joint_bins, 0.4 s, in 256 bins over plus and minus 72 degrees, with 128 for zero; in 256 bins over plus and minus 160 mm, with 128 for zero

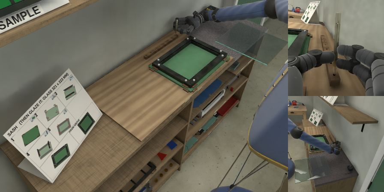R joints 46 59 -75 46 8 80 151, 846 -625 85, 43 90 -8, 90 -42 9, 2, tips 0 -13 159, 15 11 160, -15 11 161. Torso joints 832. Base. Camera 164 824 1124, 37 -58 -73, -84 -54 0

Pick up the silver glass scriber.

127 126 128 124 128 130 127 0 128 128 128 128 128 128 128 128 128 128 128 128 128
